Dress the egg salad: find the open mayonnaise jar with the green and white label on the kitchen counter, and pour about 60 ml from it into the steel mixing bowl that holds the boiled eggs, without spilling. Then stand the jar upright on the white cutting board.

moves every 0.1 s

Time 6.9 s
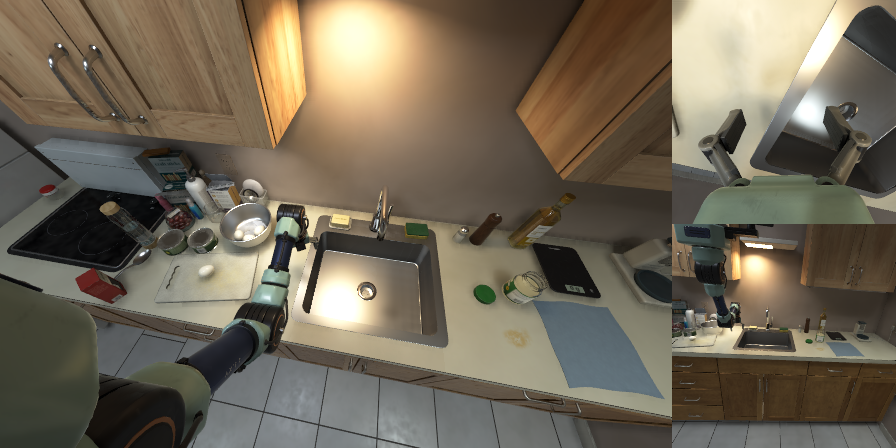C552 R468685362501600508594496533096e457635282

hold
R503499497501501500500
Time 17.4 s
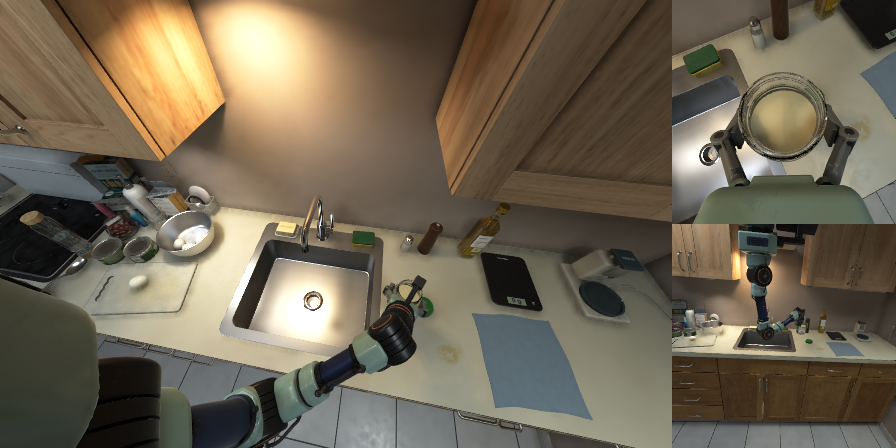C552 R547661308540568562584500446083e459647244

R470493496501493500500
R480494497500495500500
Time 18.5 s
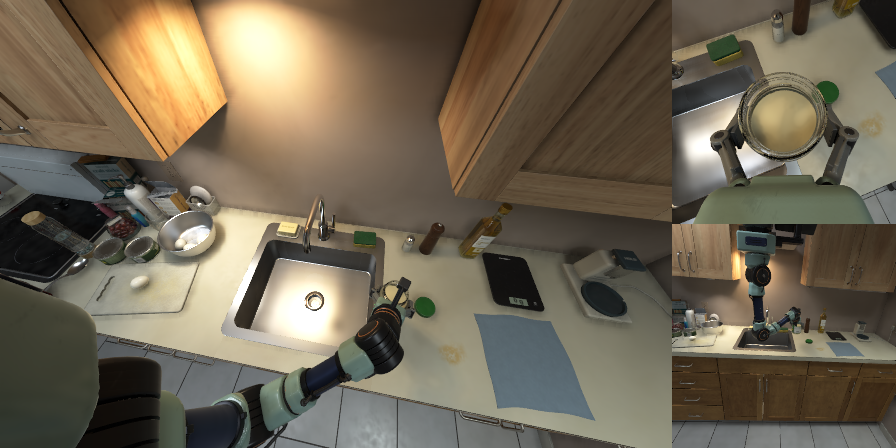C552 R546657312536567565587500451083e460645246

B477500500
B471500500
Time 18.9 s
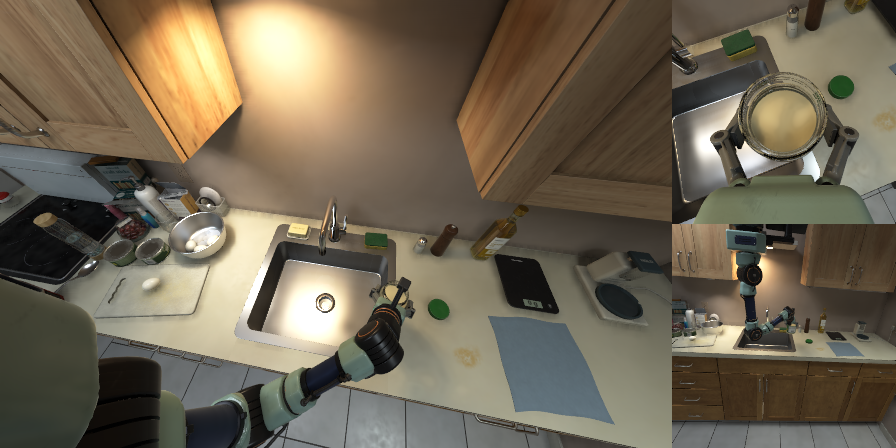C552 R537655306536567565587500451083e453643240

B454501500
B449501500
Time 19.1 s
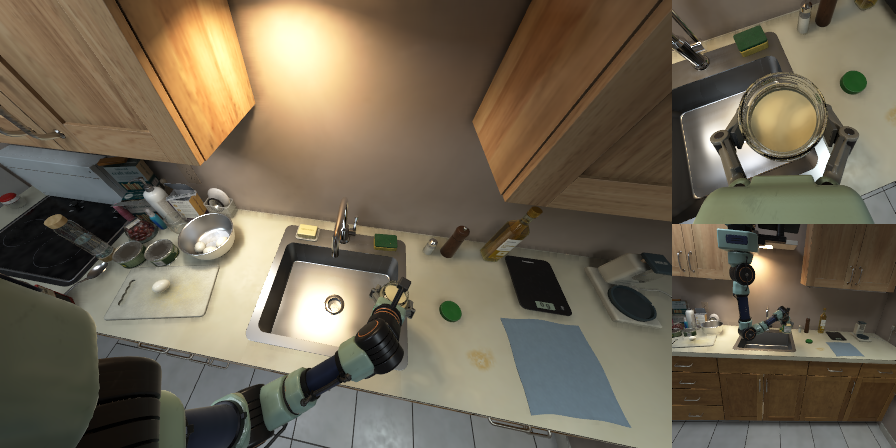C551 R538656308536567565587500451083e455644242

B444500501
B440500501
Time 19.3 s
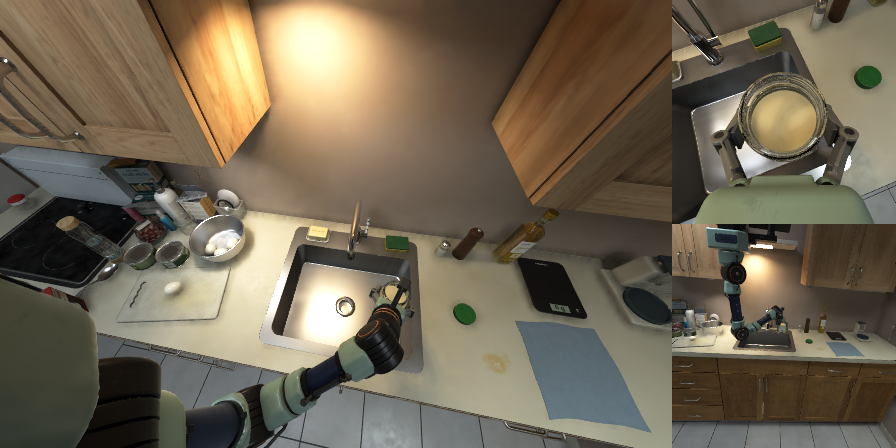C552 R539659310536567565587500452083e456647243

B437501500
B435501500
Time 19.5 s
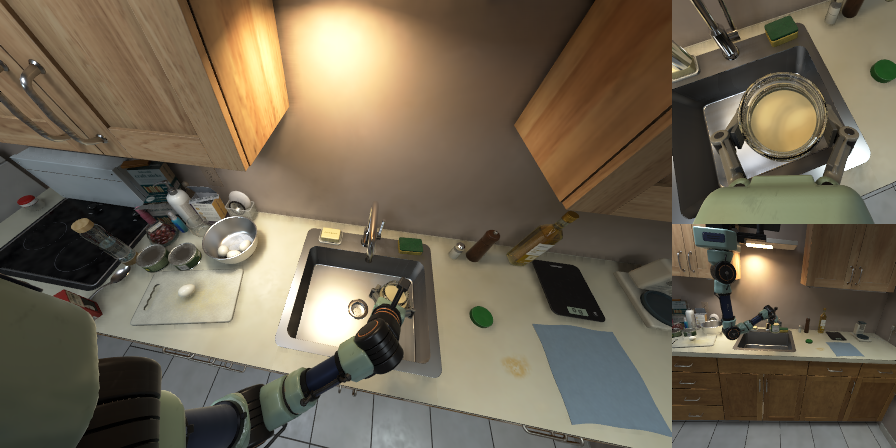C552 R537657306536567564587500451083e453645240

B431500500
B430500500
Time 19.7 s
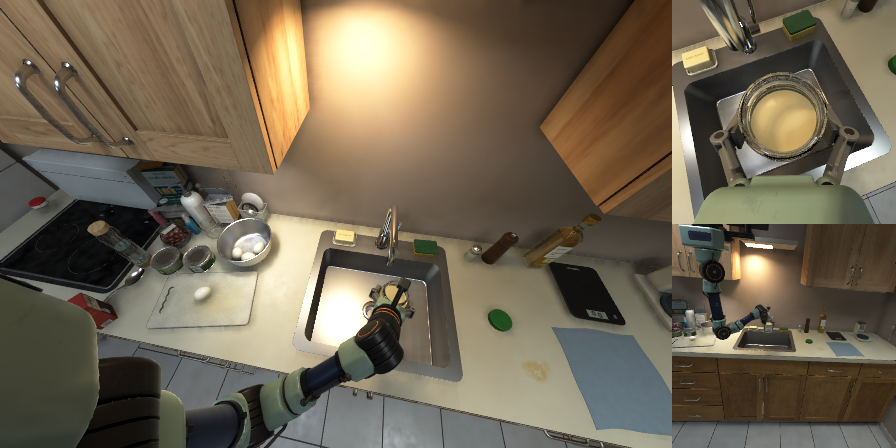C552 R537660308536567564587500451083e454648241

B429501500
B428501500
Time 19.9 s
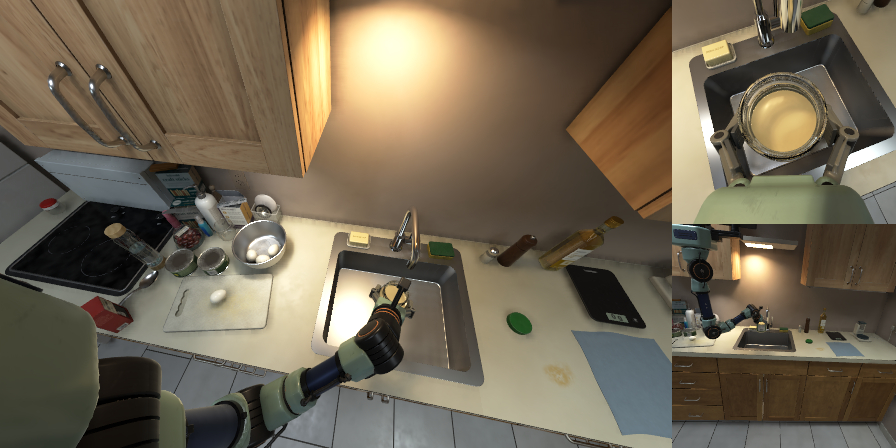C552 R538659312536567564587500451083e455647245

B428501500
B427500501
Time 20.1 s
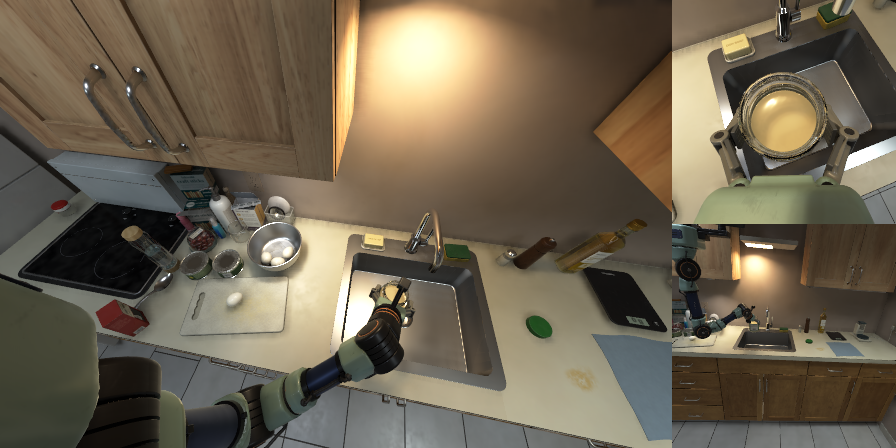C553 R540657309536568564587500451083e458645242

B429500501
B430500500
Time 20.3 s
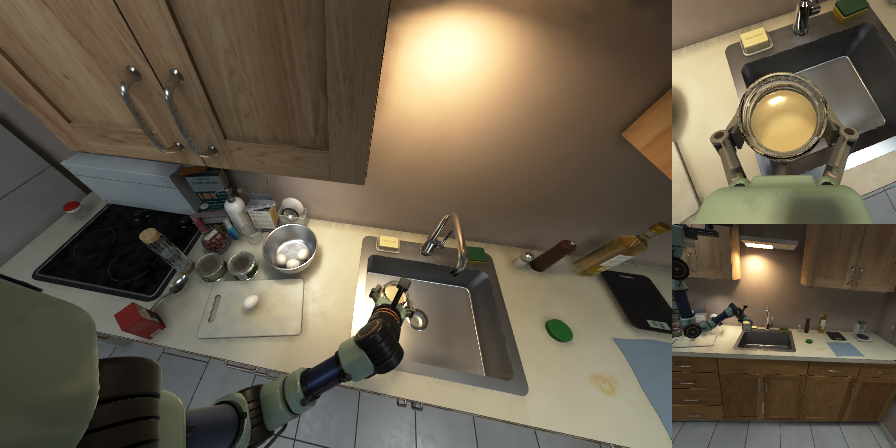C552 R537660306537567564587500450083e454648240

B432501500
B437501500
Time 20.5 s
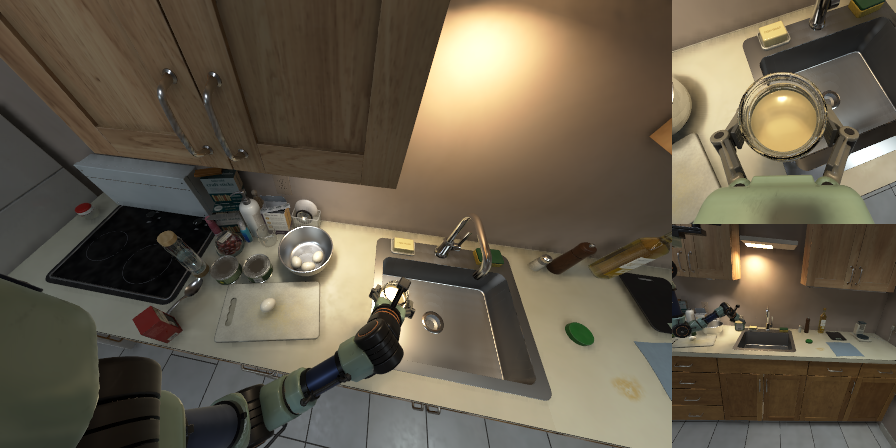C552 R538660312536567564587500451083e455648245

B441501500
B445500500
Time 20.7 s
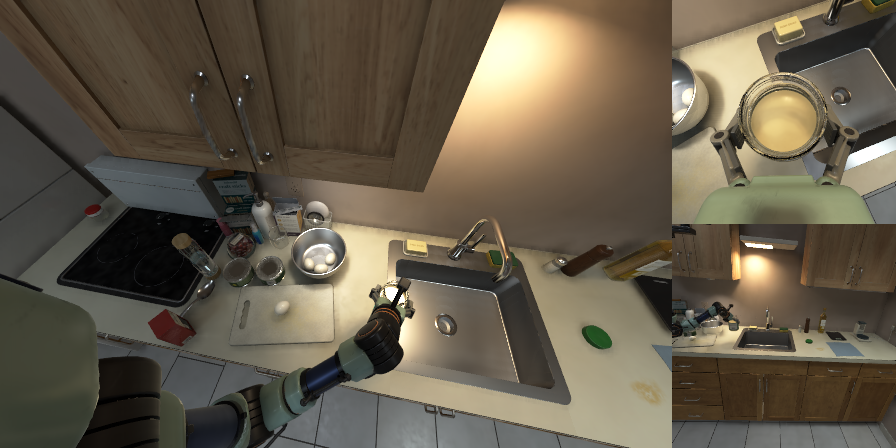C552 R538660308536567564587500451083e455648241

B447500500
B452500500
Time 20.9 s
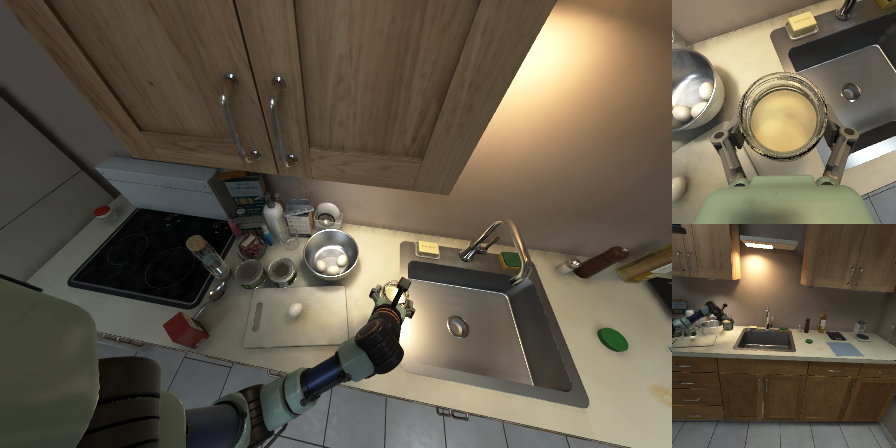C552 R538659310536567564587500451083e454647243

B458500500
B464500501
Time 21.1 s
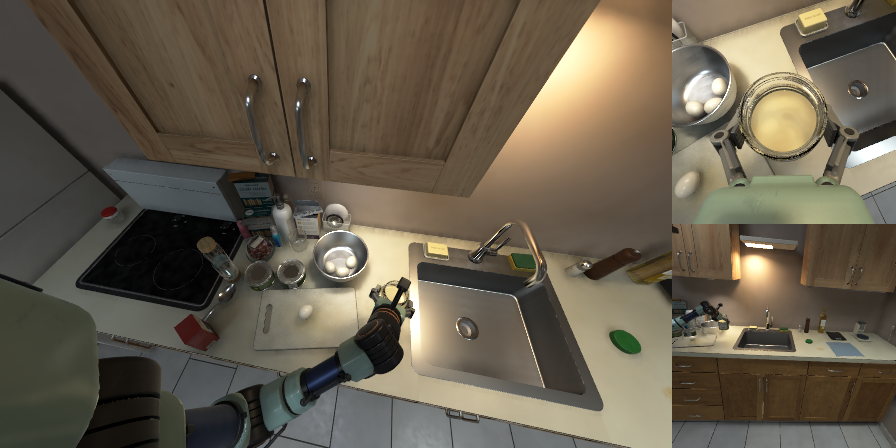C552 R541660306537567564587500450083e454648241

B469501501
B476501500
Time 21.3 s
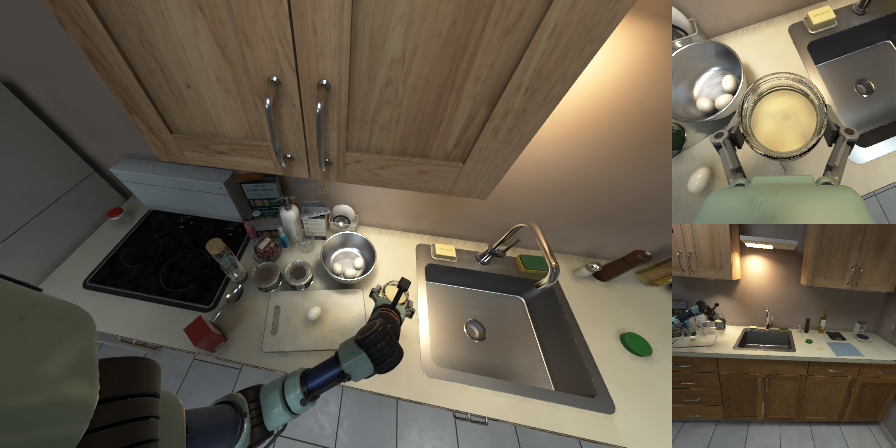C553 R539664305536567564587500451083e454652239

B482500500
B489500500
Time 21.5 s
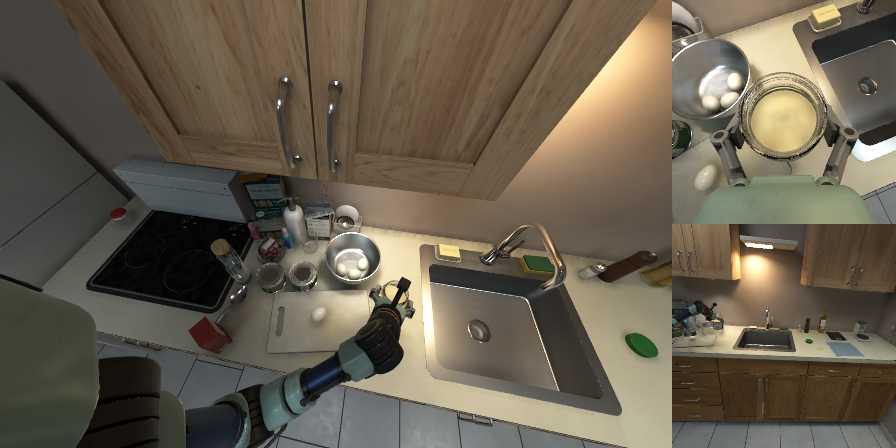C553 R542659305536567565587500451083e457647238

B496500500
hold
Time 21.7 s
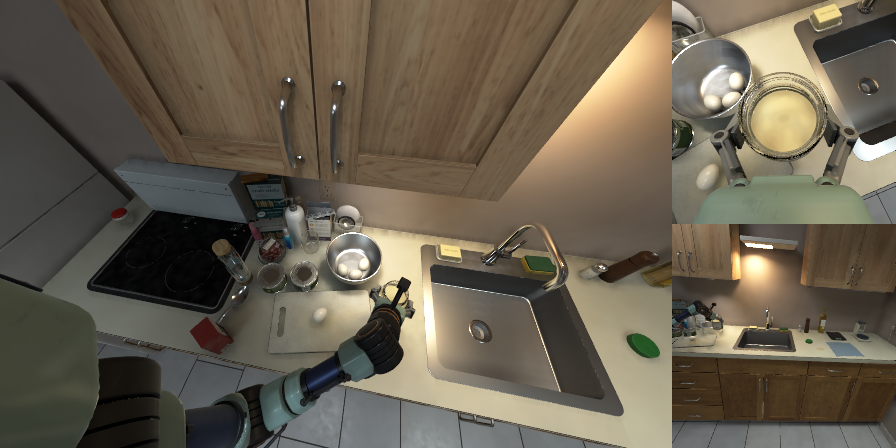C552 R542661308536567564587500451083e455649242

hold
hold
hold
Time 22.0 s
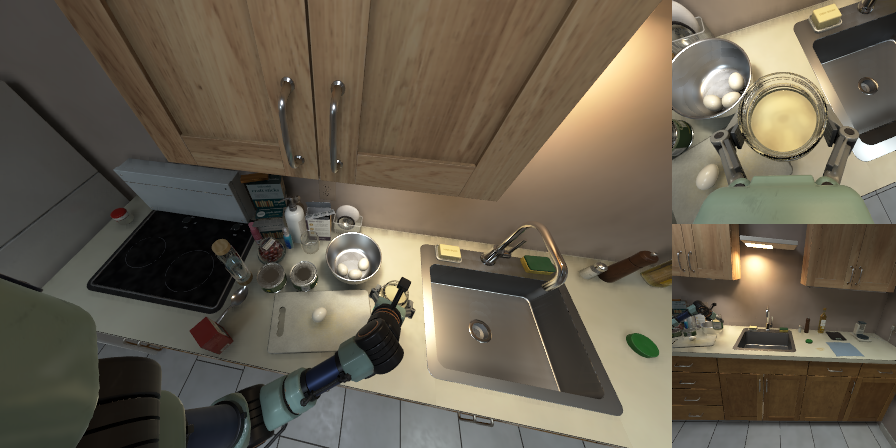C552 R542661308536567564587500451083e455649242

R499499502498499499500
R498499506496499498500
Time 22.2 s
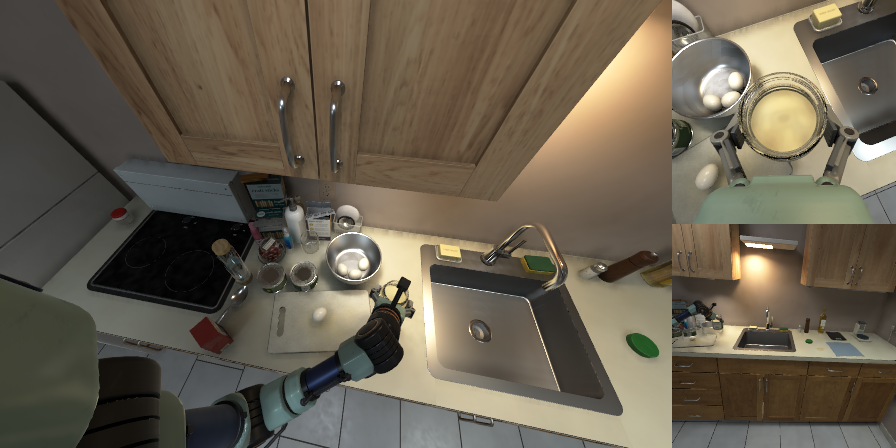C552 R541661308536568564588499452083e455649242

R497498512494498496500
R495498517491496493500
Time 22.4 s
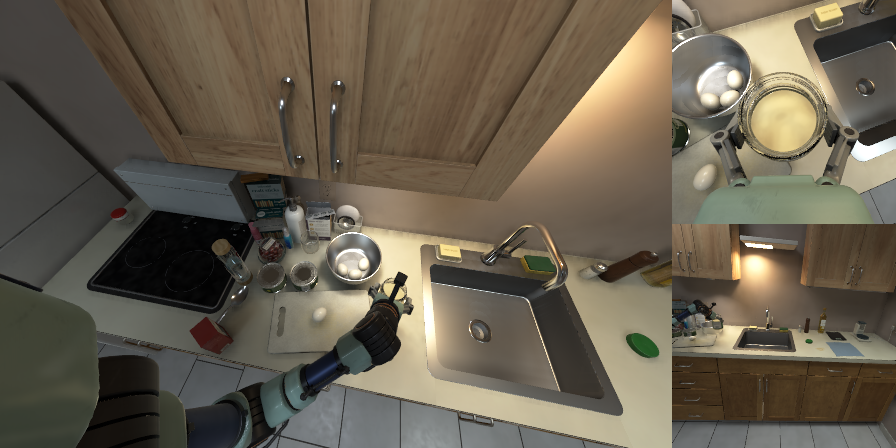C552 R541661310537570561588495453083e456649242

R493499521488494491500
R493499523486494491500
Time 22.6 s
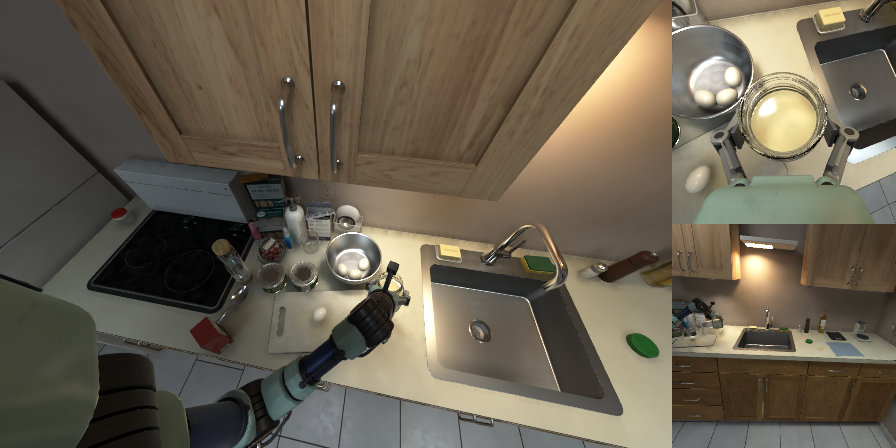C552 R539662315540573556589484458083e457649244

R494498525486495490500
R494497525486495490500
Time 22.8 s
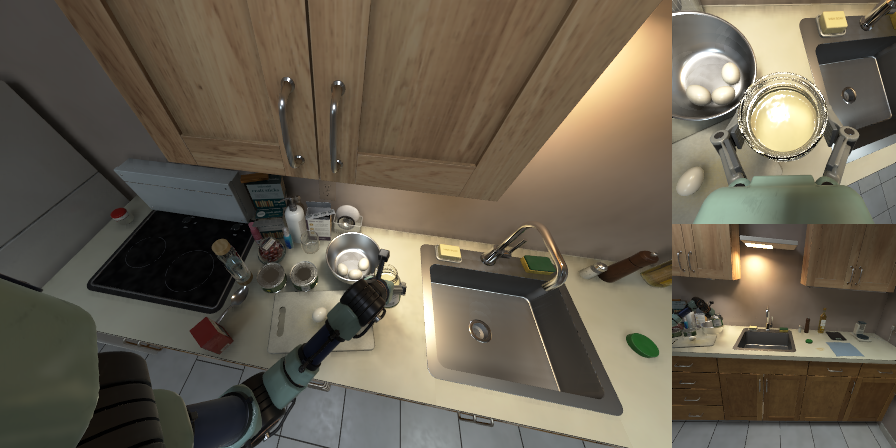C552 R538661320544575549589473463083e459648247

R493497524486494490500
R493496524486494489500
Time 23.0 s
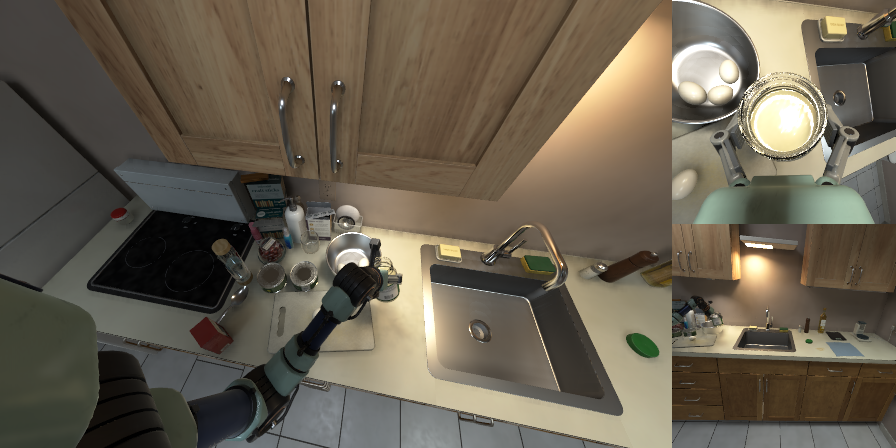C552 R537661326547577543588462471083e461648250

R494496522487495488500
R495496520487496488500
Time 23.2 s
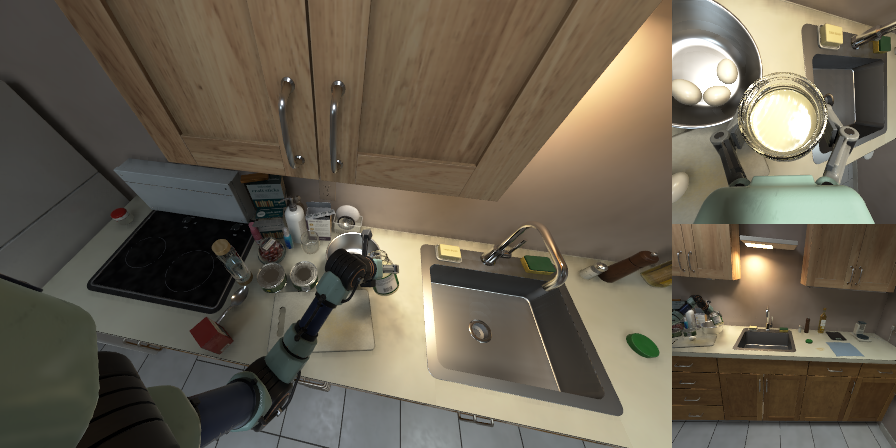C552 R535661331553576537585452478083e462647254

R495496519487496488500
R495495519487496488500
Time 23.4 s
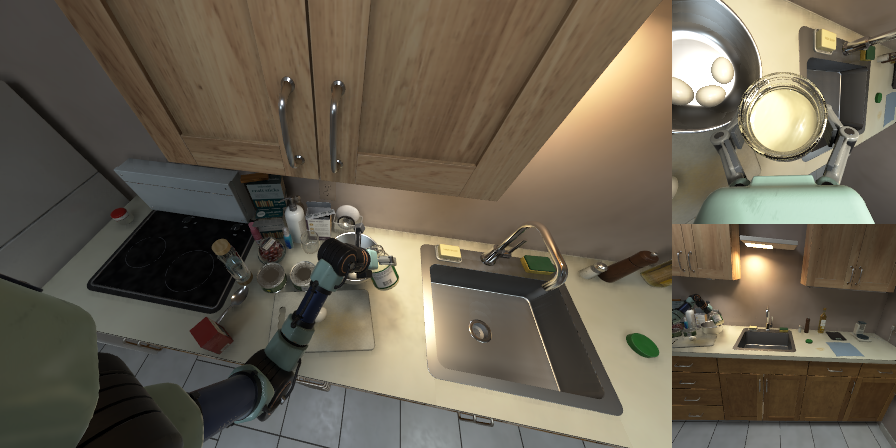C552 R534660335559575530580442486083e462647258

R496495516487496488500
R496494515487497487500
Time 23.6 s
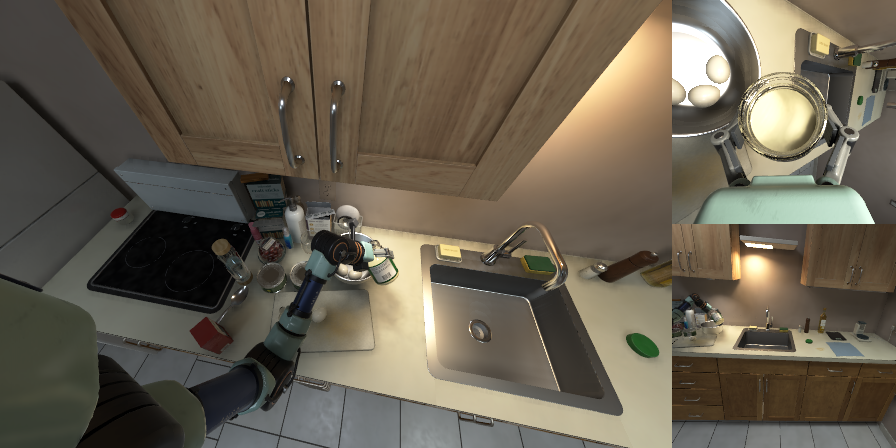C552 R534659339565572525575434495083e462646261

R496495512487498487500
R497495510487498487500
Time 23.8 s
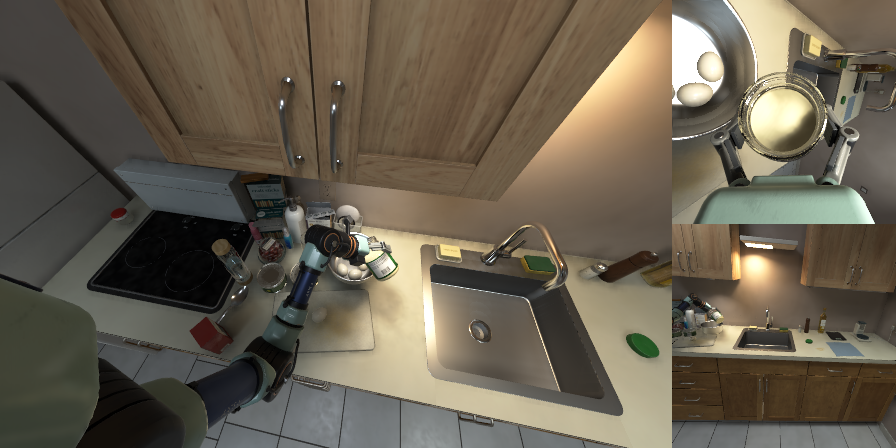C552 R533659341572567519568427503083e462645264

R498495507487498487500
R498495505487499487500
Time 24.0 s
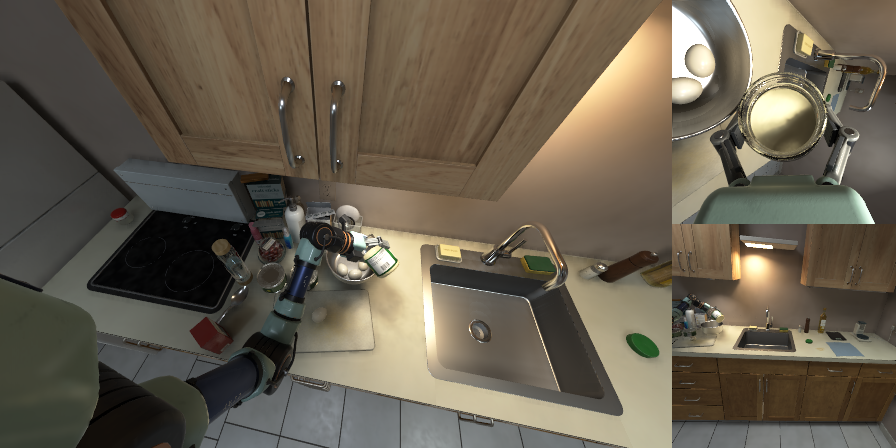C552 R532658343578561514560421511083e461644267

R498495503487500487500
R498495502487500486500
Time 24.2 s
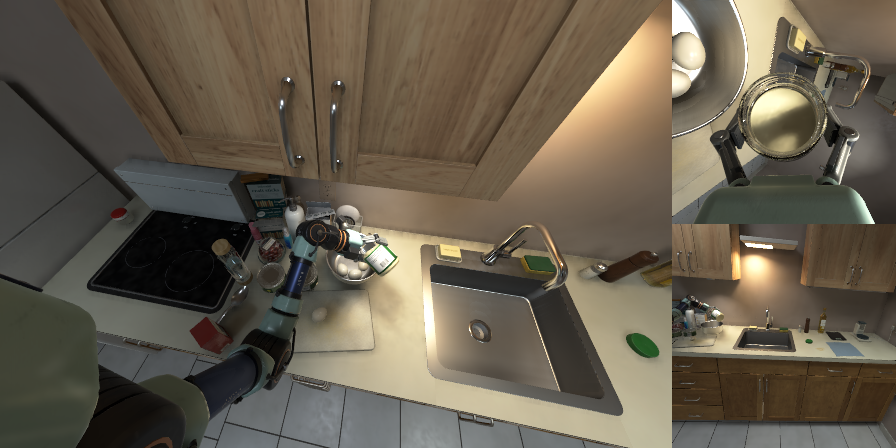C552 R532657343584554508552417519083e460644268

R498495502487500486500
R498496502487500487500
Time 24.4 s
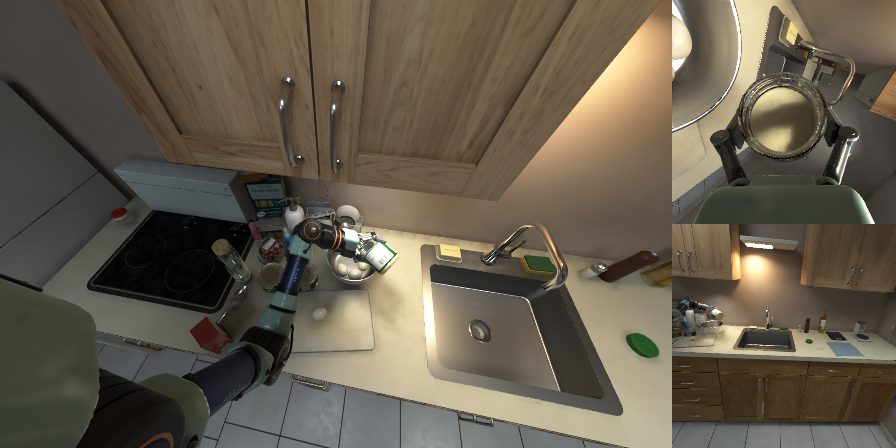C552 R531656344589545503543414528083e459644270

R497496503487500487500
R496496504486500486500
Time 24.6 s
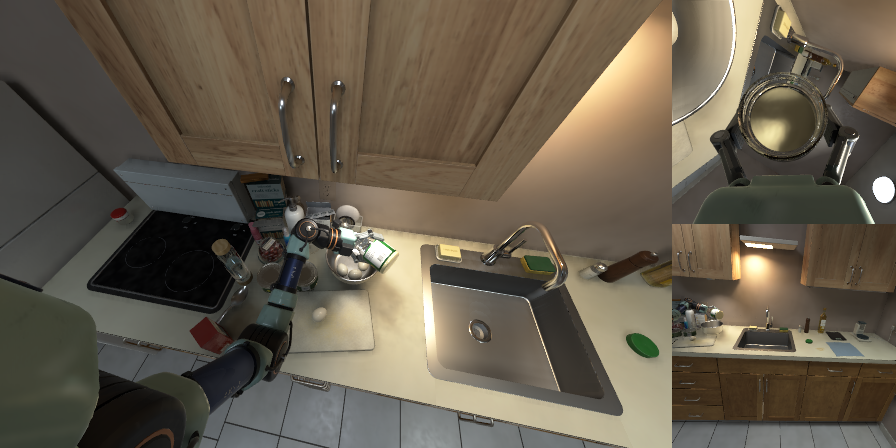C552 R531656344593537499535413536083e459643271

R496496504487500486500
R496497504487500487500
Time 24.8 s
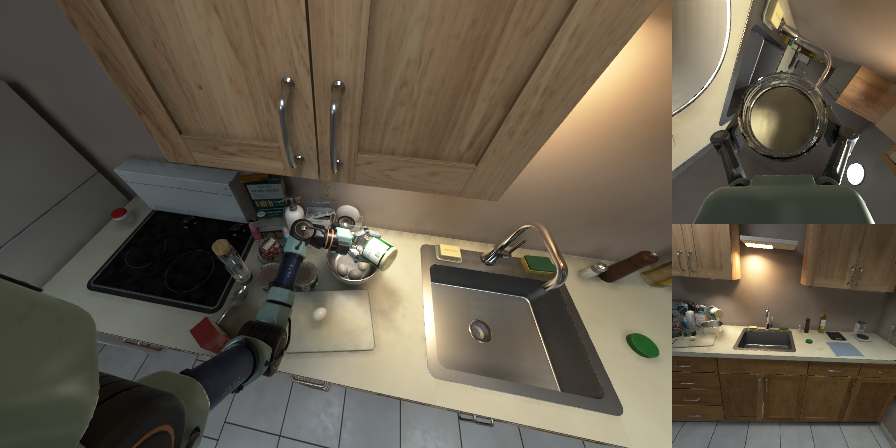C552 R530655345596526496525414545083e458642273

R496498504487500487500
R496498506487500487500
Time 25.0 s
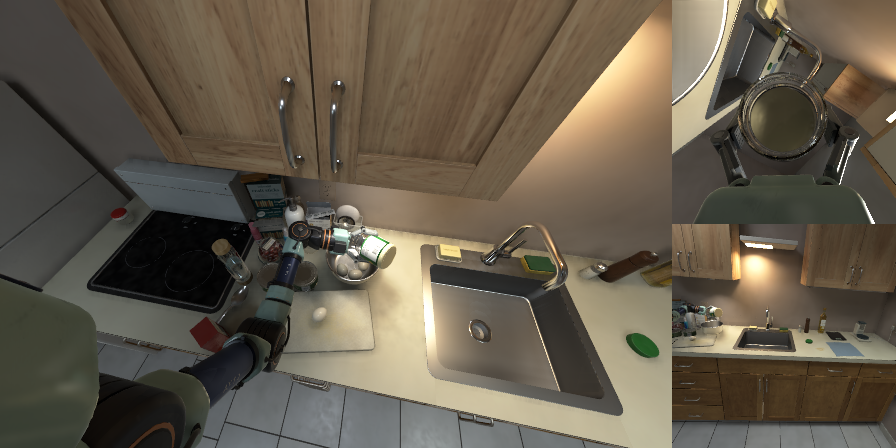C552 R529655346599516494517417553083e458642275

R495498506487500487500
R495499505487500487500
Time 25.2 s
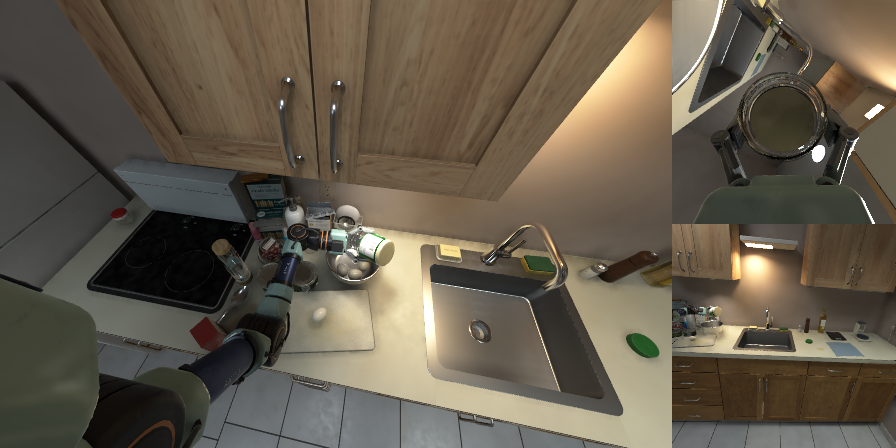C552 R528655347600505492509421561083e457641277

R495500506488499488500
R496500505490499490500
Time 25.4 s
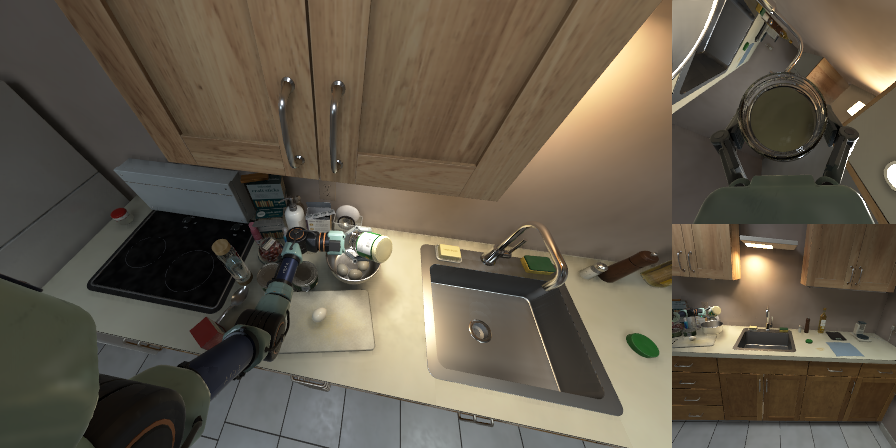C552 R527655349600495493501427568083e457640279

R497499504493500493500
R498499502496501496500
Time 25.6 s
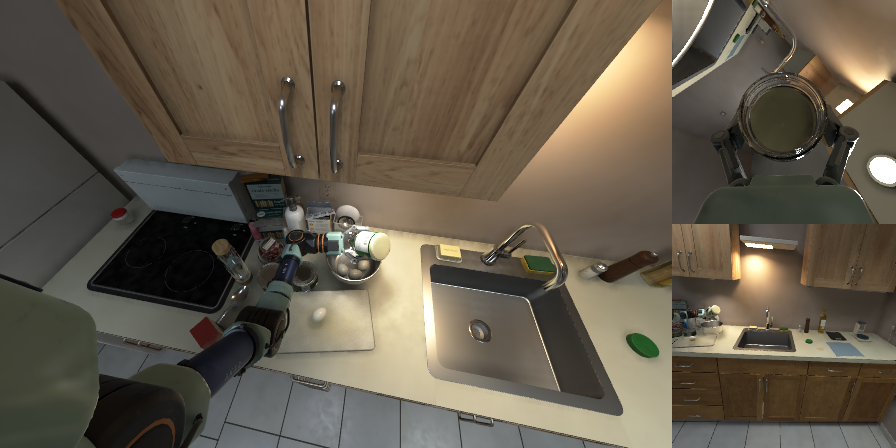C552 R526655349599490494498430572083e457639281

R500499501498500498500
hold
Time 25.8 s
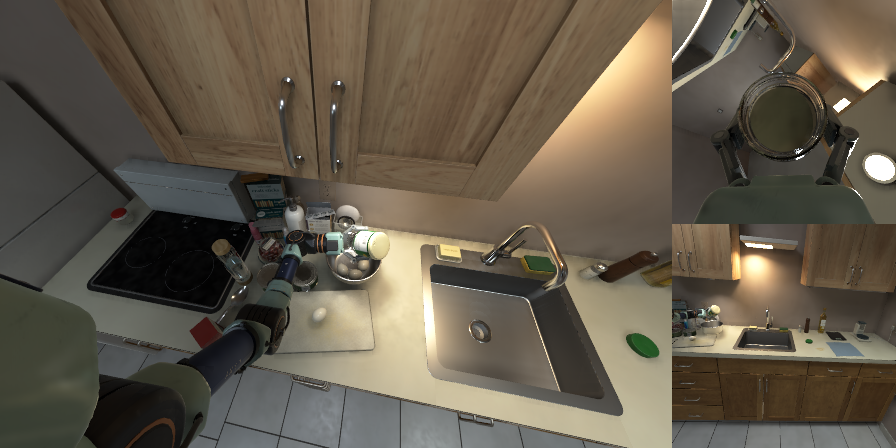C552 R526655350599488493496432573083e457639281

hold
hold
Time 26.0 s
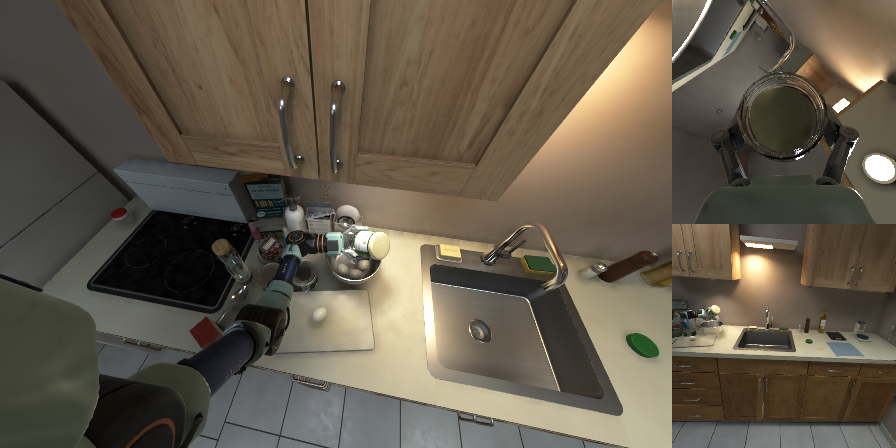C552 R526655350599488494496432573083e457639281

hold
hold
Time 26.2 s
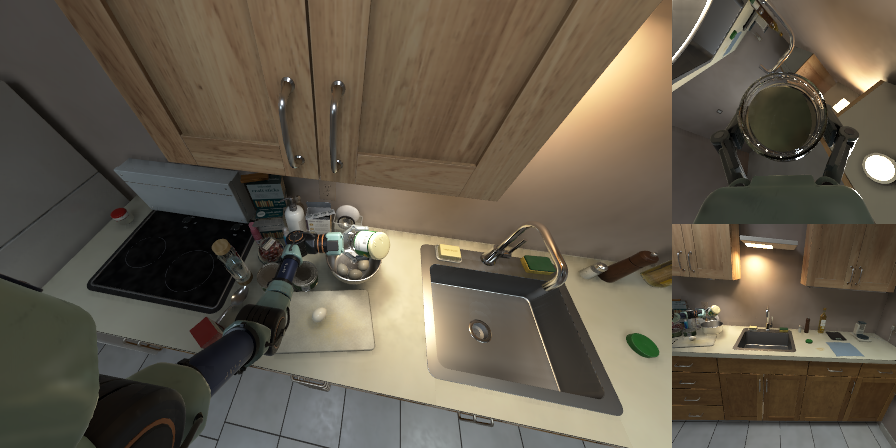C552 R526655350599488494496432573083e457639281

hold
hold
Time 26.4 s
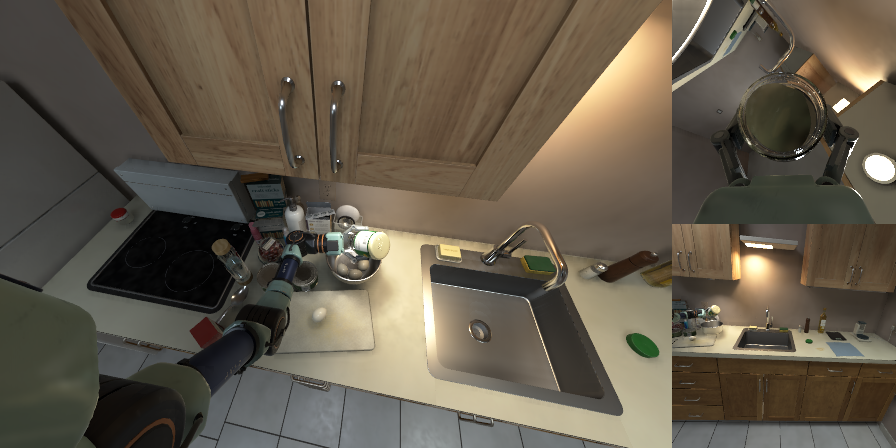C552 R526655350599488494496432573083e457639281

hold
hold
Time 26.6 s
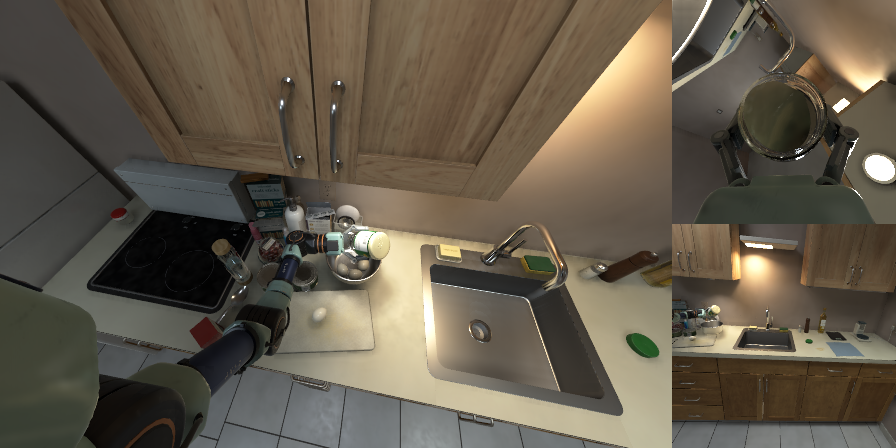C552 R526655350599488494496432573083e457639281

hold
hold
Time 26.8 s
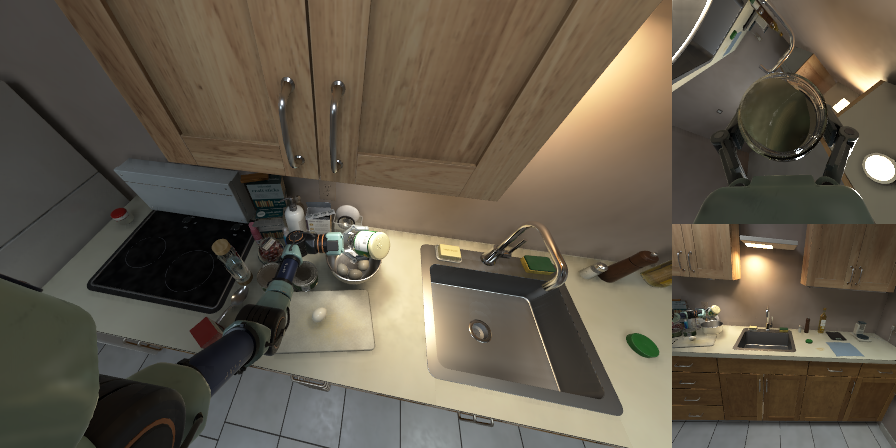C552 R526655350599488494496432573083e457639281

hold
hold
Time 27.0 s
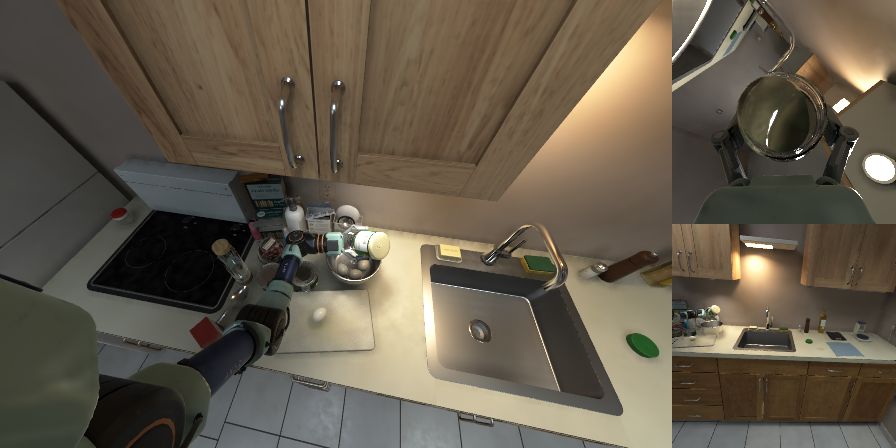C552 R526655350599488494496432573083e457639281

hold
hold
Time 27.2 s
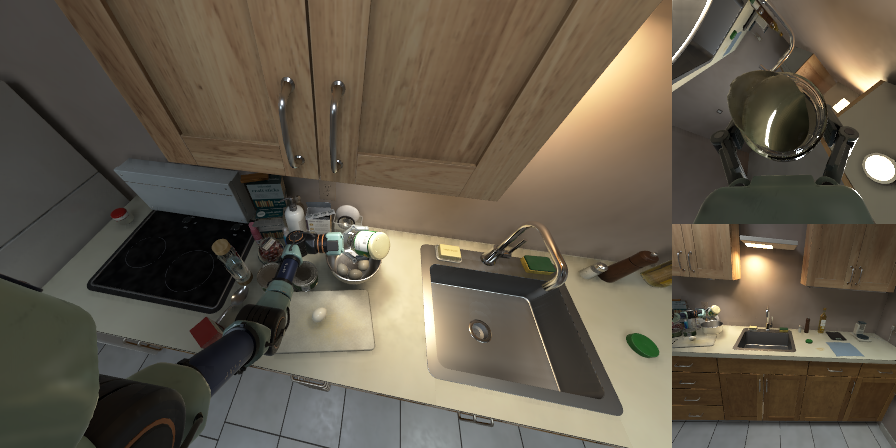C552 R526655350599488494496432573083e457639281

hold
hold
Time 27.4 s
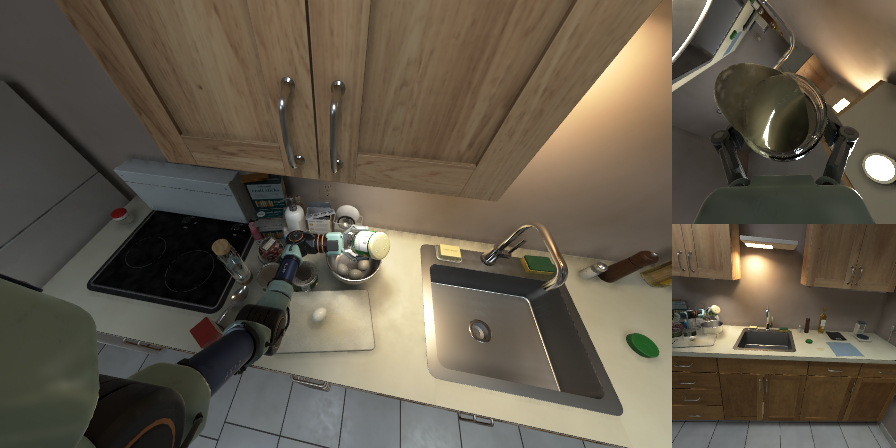C552 R526655350599488494496432573083e457639281

hold
hold
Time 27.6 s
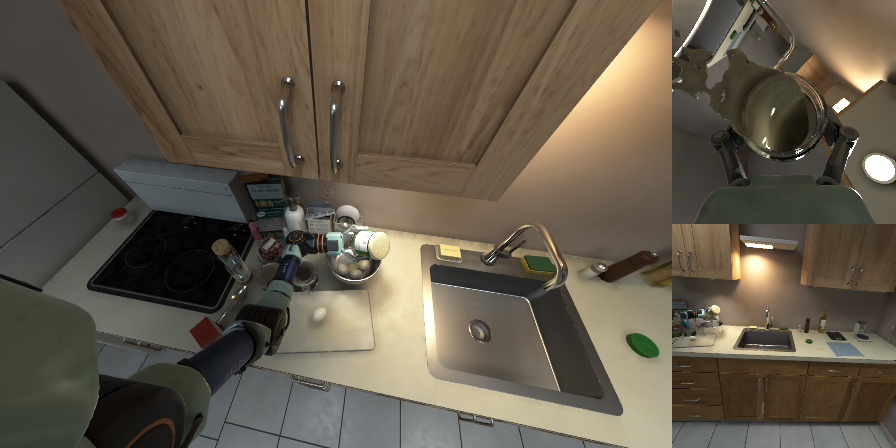C552 R526655350599488494496432573083e457639281

hold
R500499500
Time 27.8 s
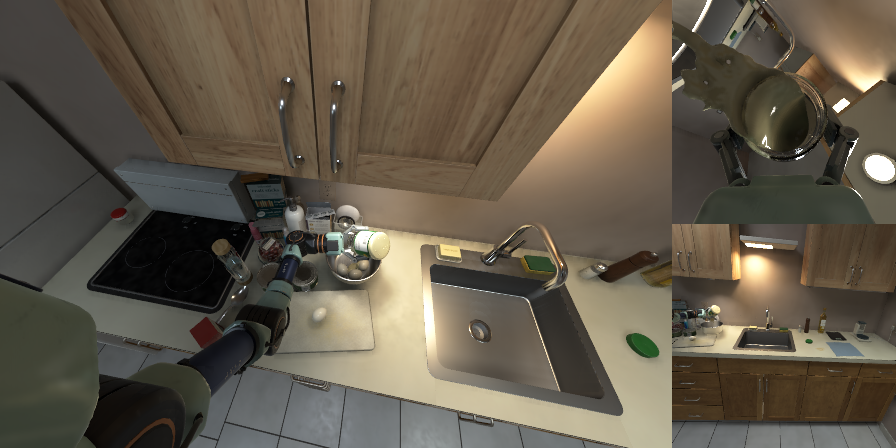C552 R526655350599488494496432573083e457639281

hold
hold
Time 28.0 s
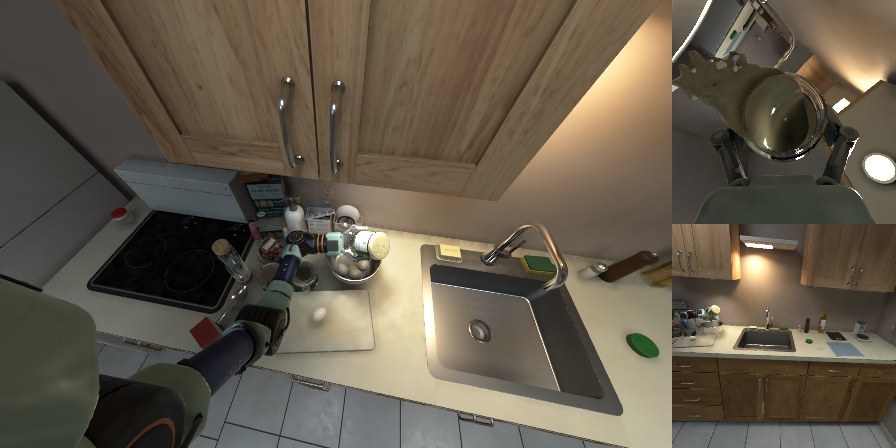C552 R526655349599488494496432573083e457639281

hold
hold
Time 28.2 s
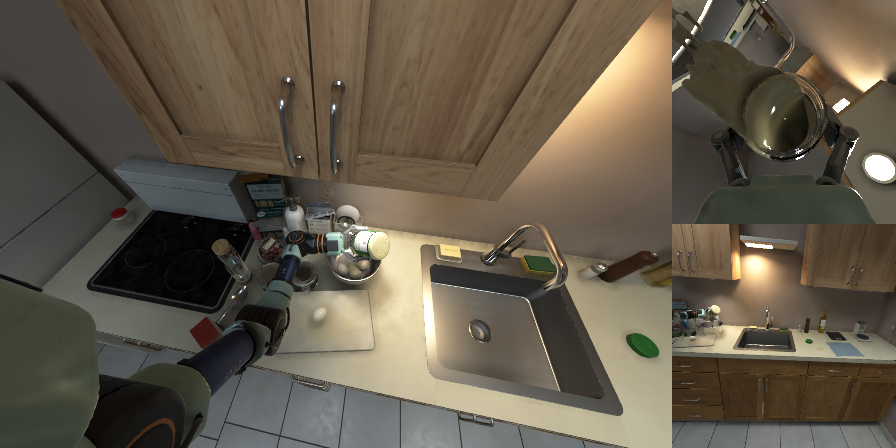C552 R526655349599488494496432573083e457639281

hold
hold
